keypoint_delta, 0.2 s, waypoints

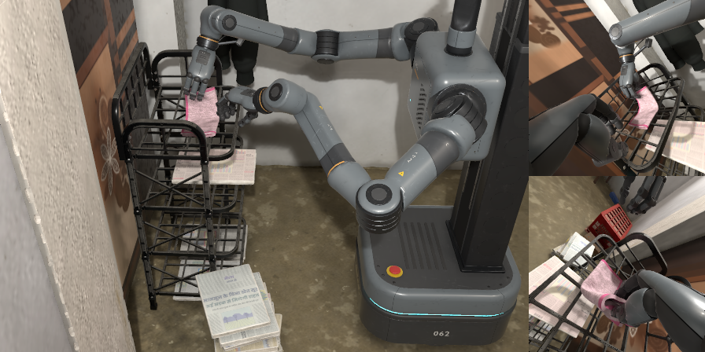R -205 867 1599, -28 93 22, -17 18 -97, 1, tips 16 48 122, 25 66 124, 6 65 125, -14 60 121. L -83 820 1372, -33 90 27, 70 43 -58, 24, tips 17 -27 123, 25 -67 125, 6 -67 125, -14 -67 121. Camera 1544, -1 59 80, 100 1 0

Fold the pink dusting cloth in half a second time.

R500501492501499503502498512t506530482i498482493m500486495r500500500 L500500500503502498497498503t500500500i500500500m500499500r500500500
